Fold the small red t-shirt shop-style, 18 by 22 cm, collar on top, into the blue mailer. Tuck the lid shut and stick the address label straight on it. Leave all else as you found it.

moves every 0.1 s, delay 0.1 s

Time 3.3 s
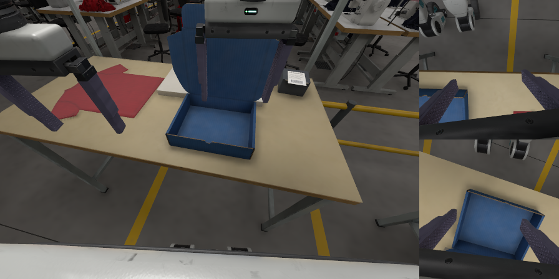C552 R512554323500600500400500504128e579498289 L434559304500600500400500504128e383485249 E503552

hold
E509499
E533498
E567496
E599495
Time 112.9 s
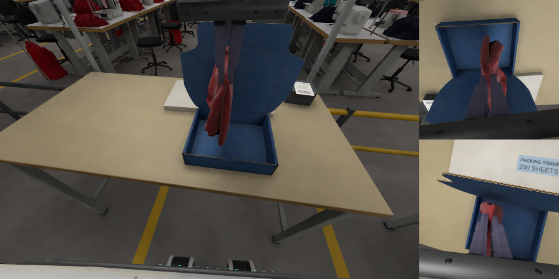C549 R508539357483595527598519494006e570496288 L506539326505593537400503505007e431498295 E503549

L499500500 B500500475
B500500482
R499500500500500500500 L499500500 B500500489
hold
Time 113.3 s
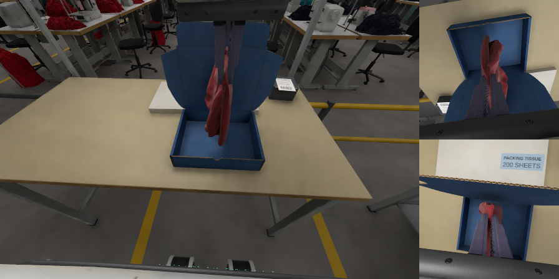C549 R508539357483595527598519494006e570496288 L506539326505593537400503505007e431498295 E503549

hold
hold
hold
hold
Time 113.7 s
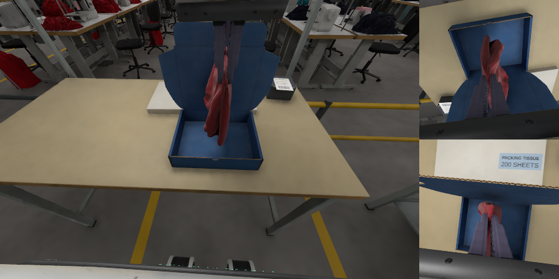C549 R508539357483595527598519495006e570496288 L506539326505593537400503505007e431498295 E503549

hold
hold
hold
hold
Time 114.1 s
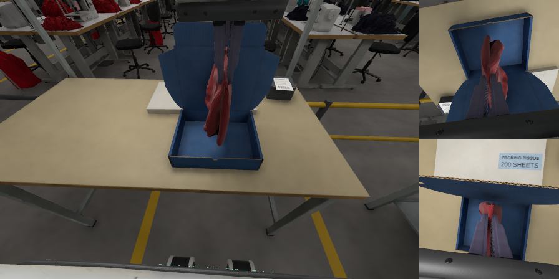C549 R508539357483595527598519495006e570496288 L506539326505593537400503505007e431498295 E503549

hold
hold
hold
hold
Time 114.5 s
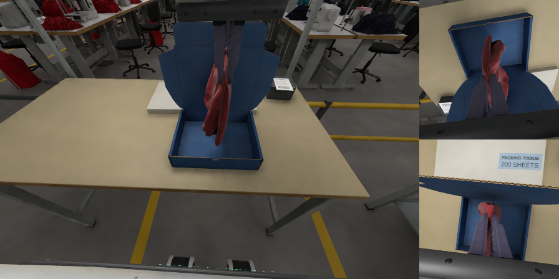C549 R508539357483595527598519495006e570496288 L506539326505593537400503505007e431498295 E503549

hold
hold
hold
hold
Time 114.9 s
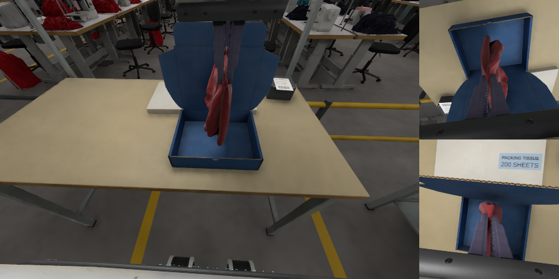C549 R508539357483595527598519495006e570496288 L506539326505593537400503505007e431498295 E503549

hold
hold
hold
hold
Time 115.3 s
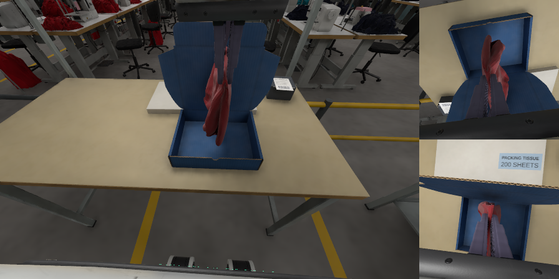C549 R508539357483595527598519495006e570496288 L506539326505593537400503505007e431498295 E503549

hold
hold
hold
hold
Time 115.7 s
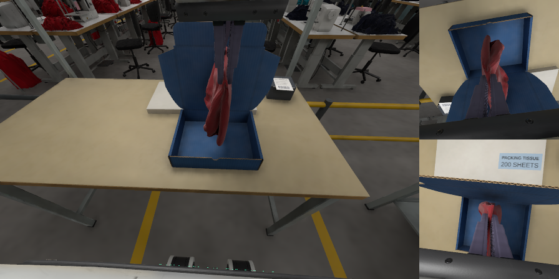C549 R508539357483595527598519495006e570496288 L506539326505593537400503505007e431498295 E503549

hold
hold
hold
hold
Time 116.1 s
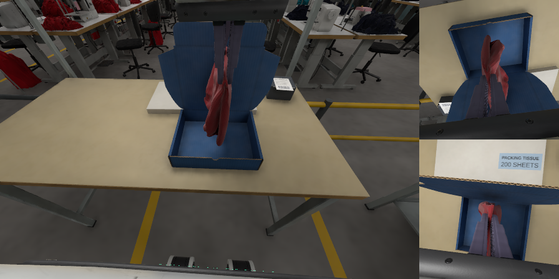C549 R508539357483595527598519495006e570496288 L506539326505593537400503505007e431498295 E503549

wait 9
R502501500500499500500 L503501500500499500500
R505501500501499500500 L506501500501499499500
R507501500 L508501500
R507501500501500500500 L509502499501500500500
R508502500 L509502500501500500500
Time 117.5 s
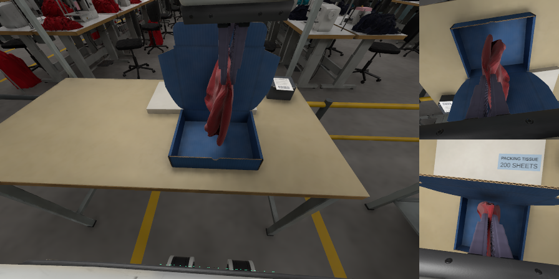C549 R509540357483595528598519496006e572497288 L508540326505592538400504504007e432498295 E503549

R510503500501501500500 L509502500
R510503499 L509502500501500499500
R510502499501500500500 L510503500
R510503500502500500500 L511503499501500500500
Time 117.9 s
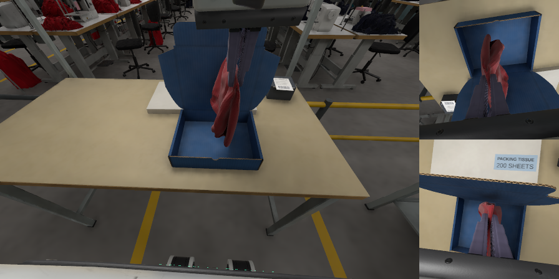C549 R513541357483594529598519496006e576497287 L512541326505592539400504504007e436498296 E503549

R512503500 L512503499502501500500
R512503499501501500500 L512503499
R512504500 L512504500501500499500
R512505500501500500500 L512505500501500499500
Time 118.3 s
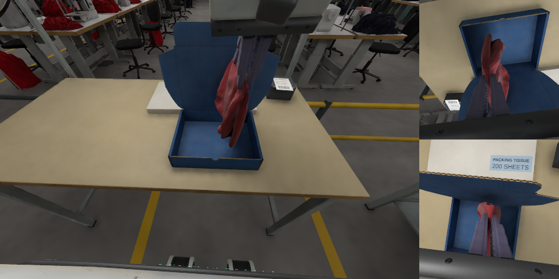C549 R518542357483594531598519496006e582498286 L517542326506591541400504505007e440498296 E503549

R512506500501500500500 L513505500501500499500
R513506499502501500500 L513505500501500499500
R513506499 L513506499
R513506500 L513507499502501499500
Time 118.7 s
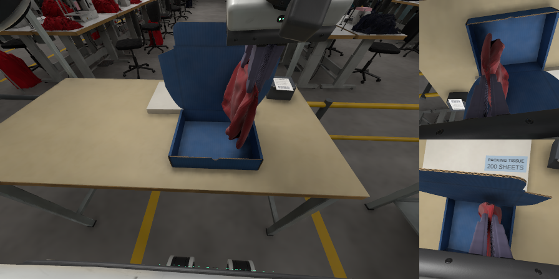C549 R524545357483593533598519496006e588499284 L523545326507590542400505504007e445499296 E503549

R513508500501500500500 L512508500
R512510500 L511509500501500499500
R511510500501501500500 L511510499501500498500
R510511500501501500500 L510511500
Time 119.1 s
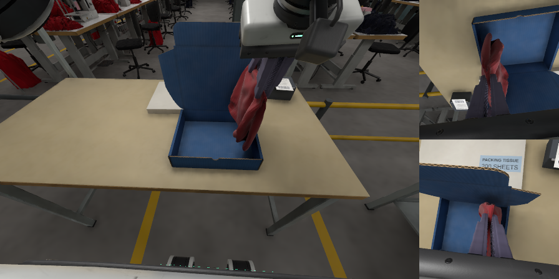C549 R529548357483592535598519496006e593501282 L528548326508589544400506504007e449500296 E503549

R508513500501501499500 L508512500501500498500
R507514500501500499500 L507514500
R505514500501500499500 L505515500501500498500
R504515500501501499500 L503515500501501498500
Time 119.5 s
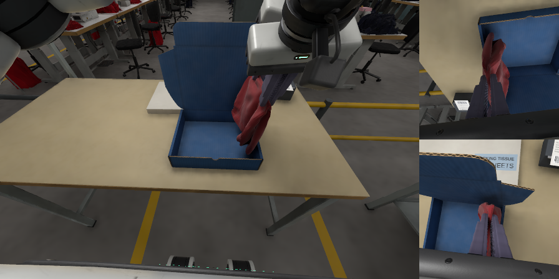C549 R533554357484592536598518496006e597504281 L532554326510589545400509504007e451502297 E503549

R501516501501501499500 L501515500501501498500
R497515501501500499500 L498514500501500498500
R496513501501500499500 L495514501501500498500
R493512500 L493513501500500498500
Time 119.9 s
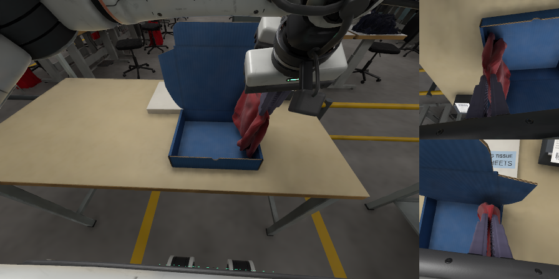C549 R534560357486591538598517496006e599506281 L533560326512588547401512504007e449505299 E503549

R491512500500500499500 L492511500500500497500
R490511500500500498500 L490510500
R489510500e490497505 L489510500501500498500
R489510501500500499500 L489510501501500498500
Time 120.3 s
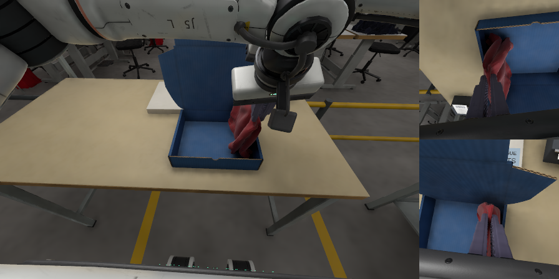C549 R530566357488592538599515496006e596507284 L529566326515587547401515504007e444508300 E503549

R490509501500501499500 L489510500500500498500
R490510501500501498500 L489509500500500498500
R490509500500500498500 L489509500500500498500
R490509500 L490509500500500498500
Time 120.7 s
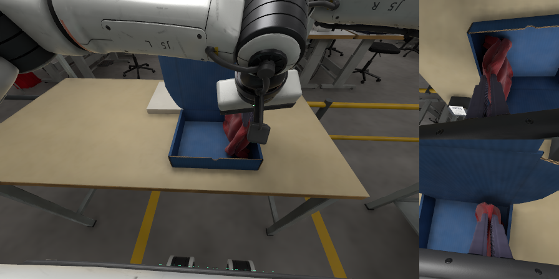C549 R525570357490592538599513496006e592507286 L524570326518586548402518504007e437511302 E503549

R491509500500500499500 L492509501500500498500
R492509500 L492509501
R492508501500500498500 L492508500500501498500
R493508501 L492508500
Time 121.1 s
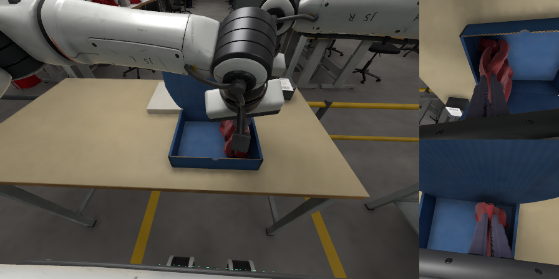C549 R521574357491592538599511496006e588508288 L520574326520585548402520504007e432513302 E503549

R493508500500500499500 L492508500500500498500
R494508500500501499500 L494508500
R494508500500501498500 L494507500499500499500
R494507501 L494506500499500498500
